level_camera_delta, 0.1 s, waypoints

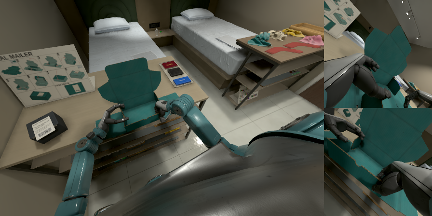R -15 518 333, -17 98 -6, -50 -3 87, 4, tips 16 40 124, 21 61 123, 4 56 125. L -205 477 330, 90 3 43, 43 7 -90, 73, tips 15 -3 125, 21 -91 126, 5 -90 125. Base. Head -27 53. Camera 562, 0 80 60, 100 0 0

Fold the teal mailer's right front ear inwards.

R500501501501500500496t501510496i500497499m500493497 L499507501497500499501t500500499i500500500m495498500 B500500500
